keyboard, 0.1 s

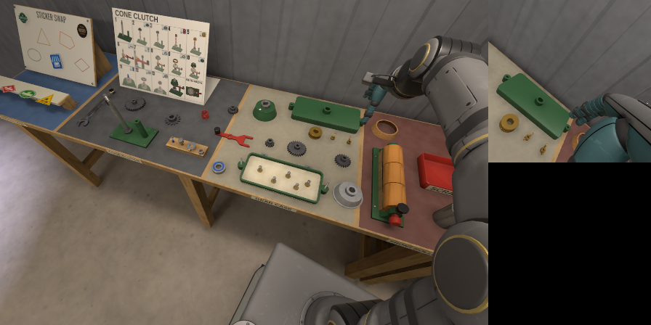R 308 374 416, -10 99 4, 37 1 93, 81, tips 13 -10 103, 18 89 104, 3 90 105. Base. Camera 1459, 0 83 55, 100 0 0

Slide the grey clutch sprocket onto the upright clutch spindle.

> a6 f20 w9 q2 j2
